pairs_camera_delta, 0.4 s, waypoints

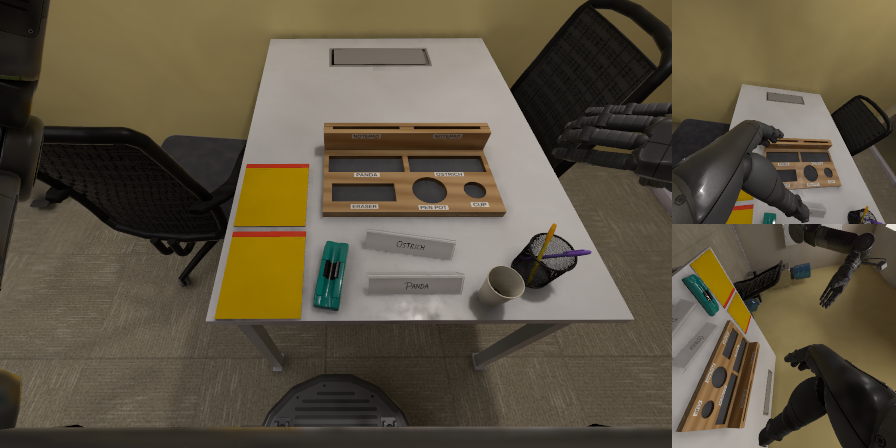R 347 -76 402, 5 -17 98, -94 -35 -1, 96, tips 15 -12 123, 21 106 124, 4 106 125, -13 107 122, -28 104 102. L -44 -280 346, 73 37 57, 18 71 -68, 96, tips 15 12 123, 21 -106 124, 4 -106 125, -13 -107 122, -28 -104 102. Base. Head 0 54. Camera 656, 0 -57 -82

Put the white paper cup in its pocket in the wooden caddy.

R: position x=-13 y=+101 z=+2 rotation rx=-14.4 ry=-1.8 rz=-20.1 thumb thumb_x=+0 thumb_y=+0 thumb_z=+0 index index_x=+0 index_y=+0 index_z=+0 ring ring_x=+0 ring_y=+0 ring_z=+0 | L: position x=-1 y=+2 z=+2 rotation rx=+0.3 ry=-0.3 rz=+0.2 | base forward=+0 left=+0 turn_left=+0.0
